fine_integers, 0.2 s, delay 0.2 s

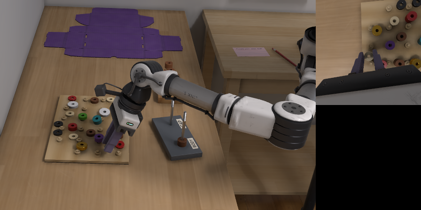R 789 241 48, 40 14 -91, 34 -94 0, 25. Base. Camera 570 1344 866, 7 -85 -52, -99 -12 6
78877,24120,4767,-29536,-5183,-6504,2493,0,0,0

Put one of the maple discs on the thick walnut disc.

78863,24230,6056,-29533,-5190,-6480,1883,3,1,0
